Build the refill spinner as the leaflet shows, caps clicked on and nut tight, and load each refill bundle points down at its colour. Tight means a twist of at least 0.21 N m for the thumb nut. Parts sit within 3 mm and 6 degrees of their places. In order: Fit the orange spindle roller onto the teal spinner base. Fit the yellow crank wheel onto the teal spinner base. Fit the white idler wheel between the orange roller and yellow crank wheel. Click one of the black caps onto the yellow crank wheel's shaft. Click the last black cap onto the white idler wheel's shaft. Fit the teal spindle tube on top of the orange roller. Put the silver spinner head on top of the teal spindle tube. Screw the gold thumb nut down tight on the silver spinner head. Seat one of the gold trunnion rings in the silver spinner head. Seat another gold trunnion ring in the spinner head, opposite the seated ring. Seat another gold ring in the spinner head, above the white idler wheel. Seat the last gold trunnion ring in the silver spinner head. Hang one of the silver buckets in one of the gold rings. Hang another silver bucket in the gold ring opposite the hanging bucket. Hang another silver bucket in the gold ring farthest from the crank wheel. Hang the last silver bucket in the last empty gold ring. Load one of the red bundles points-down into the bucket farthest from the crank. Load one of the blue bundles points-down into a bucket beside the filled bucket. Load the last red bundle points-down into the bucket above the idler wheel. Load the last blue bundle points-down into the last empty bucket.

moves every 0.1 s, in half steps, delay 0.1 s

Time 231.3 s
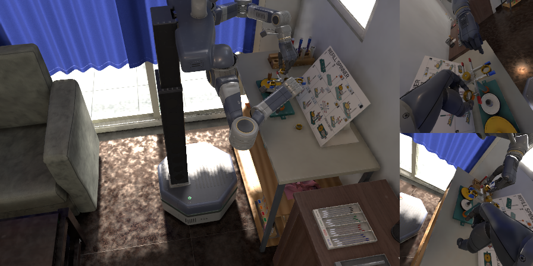C549 R581773527500600501511499599031t515515624i515578625m506544574r490540566l479539560e531723443 L595764580500600500465500594014t515472624i516432625m507455563r490458556l478459551e550731670

L497510503
L497510501
L497510501
L497510501
L497510501
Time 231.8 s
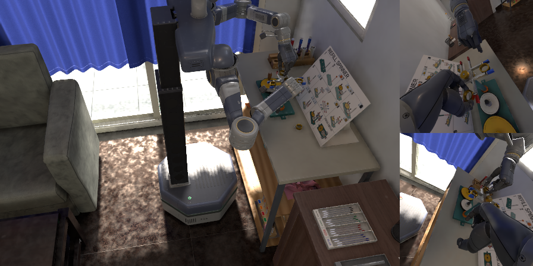C549 R581773527500600501511499599031t515515624i515578625m506544574r490540566l479539560e531723443 L594767580500600500465500594014t515472624i516432625m507455563r490458556l478459551e549733670

L497506501
hold
hold
R513512494 Lt501489498i501513497
R530526486498500499500 L497498501t500497499i500503499
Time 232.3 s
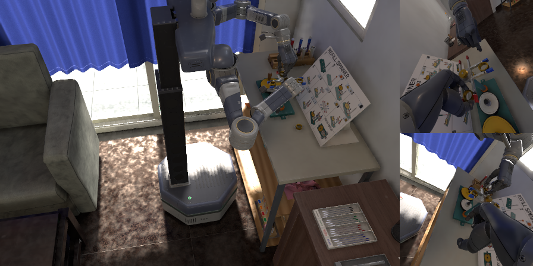C549 R581773527500600501511499599031t515515624i515578625m506544574r490540566l479539560e531723443 L594768580500600500465500594014t515472624i516432625m507455563r490458556l478459551e549734670

R545540483 Lt500501500i500499500
R559552481 L497492501t500502500i500498500
R568560484e541530517 L497476501500498500500t500503500i500497500
R571566494e551532525 L500462506t500506500i500495500m500500501r500500501l500500501
R568570509e557534531 L507466536500494500500t500508500i500494500m500501505r500500503l500501503
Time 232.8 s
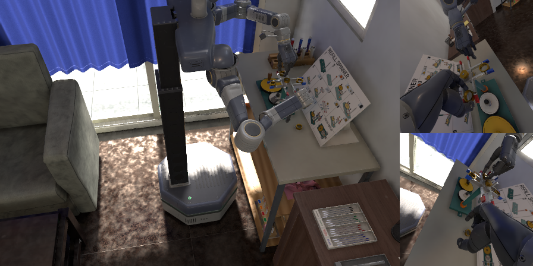C549 R595786523499600500511500599031t515515624i515578625m506544574r490540566l479539560e538730446 L594766580500600500464500593018t515475624i515430625m507455563r490458556l478459551e549733670

R564570525 L518478569500490500500i500495500m500502507r500501504
R557564539 L523492591500486500500m500501507r500502507l501502505e456500540
R544556546 L526500601500484500500m500500506r500500504l500500503e452504539
R532542538499500497500 L528504603500482500500t500501500r500500504l500500503e454508531
R521528526 L528506602500480500500m500500503r500500502l500500502e455508528
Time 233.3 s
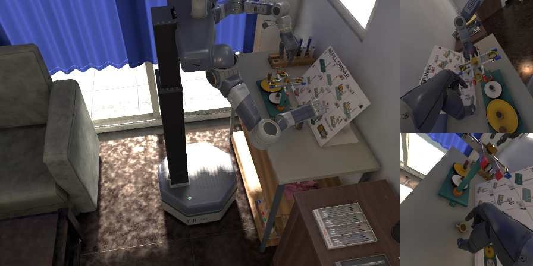C549 R612805530499600500510500599031t515515624i515578625m506544574r490540566l479539560e554740456 L600761599500600500454500589028t515483624i515423625m507457571r490459563l478460556e541731678

R511512512 L529506600500480500500r500501503e461504523
R501502503 L529504600500480500500l500500501e467504519
L529504600500480500500l501500501e470504515
L526506601502480501500e475502511
L526506601502482501500e480500508
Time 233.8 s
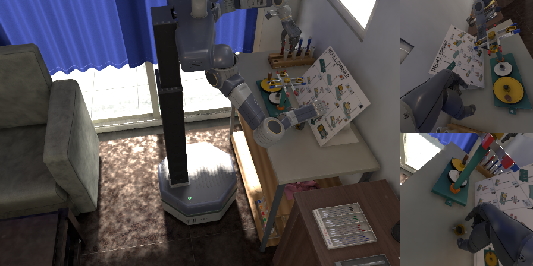C549 R616809533500600500510500599031t515515624i515578625m506544574r490540566l479539560e557742460 L608763627500600499438500579028t515483624i515423625m507457574r490460566l478460558e529733685

L529506600501482498500l500501501e487498506
L527504593501484498500e494496504
L524504581500488500500e499494502
L515514557502490501500
L507520532
